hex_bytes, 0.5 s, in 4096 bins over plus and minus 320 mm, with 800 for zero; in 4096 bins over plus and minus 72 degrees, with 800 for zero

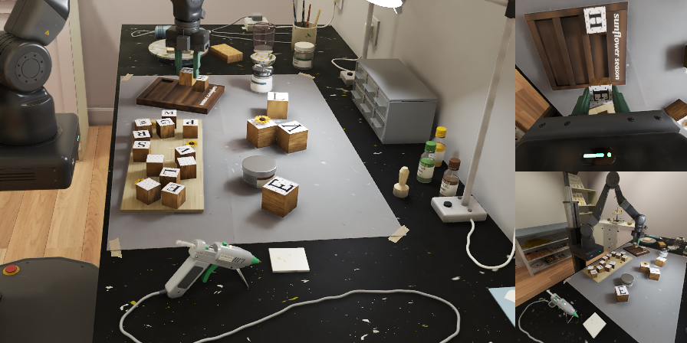R -162 657 1692, 0 100 0, 97 0 -23, 37. Base. Camera 764, 2 49 87, 100 -5 0

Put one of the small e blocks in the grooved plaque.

81C80086B7FD7F47F8C08800800800
